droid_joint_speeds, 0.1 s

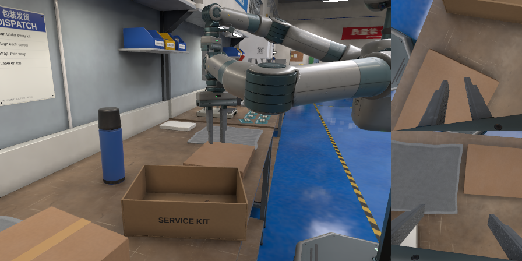R joints 114 0 -100 53 -65 97 -128, 700 34 317, 0 0 -100, 0 100 0, 128. L joints 83 51 -77 107 89 -104 3, 570 311 120, -6 6 -100, 79 61 -1, 32. Torso joints 595. Camera 283 1140 383, 39 -88 -26, -91 -41 0

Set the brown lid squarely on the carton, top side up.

[0.02, -0.02, 0.01, -0.04, 0.01, 0.03, -0.02, 0.00, 0.14, -0.36, -0.28, -0.07, 0.12, 0.25, 1.25, 0.75, -0.014]
